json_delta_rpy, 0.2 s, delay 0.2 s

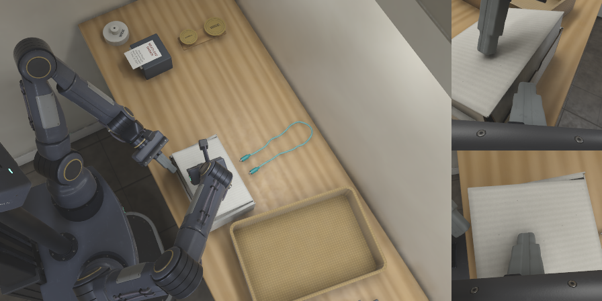R 459 56 128, -3 48 -87, 100 1 -3, 0. L 371 87 121, 43 -73 -53, -86 -51 0, 0. Base. Camera 305 -428 1571, 16 33 -93, 92 -38 2

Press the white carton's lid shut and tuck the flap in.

{"right": {"position": {"x": -0.5, "y": -0.4, "z": -9.2}, "rotation": {"roll": -0.2, "pitch": -0.3, "yaw": -0.1}}, "left": {"position": {"x": 6.2, "y": 39.2, "z": 13.8}}}
